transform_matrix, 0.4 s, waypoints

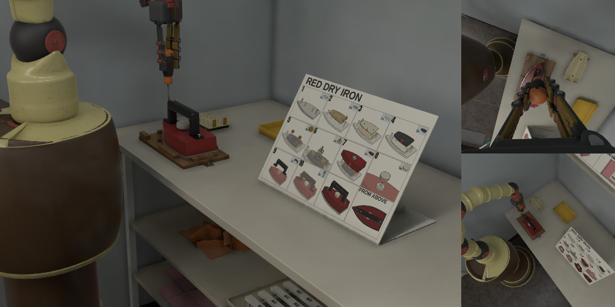R 466 81 243, 0 -1 -100, 98 22 0, 30. Base. Camera -667 -1412 701, 63 68 -37, 74 -68 1
matrix: -0.217 0.976 0.002 0.466 0.976 0.217 -0.005 0.081 -0.006 0.001 -1.000 0.243; gripper: 0.030
base: 0.000 0.000 0.000

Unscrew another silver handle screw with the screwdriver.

matrix: 0.190 0.982 0.002 0.465 0.982 -0.190 -0.004 0.081 -0.004 0.003 -1.000 0.236; gripper: 0.022
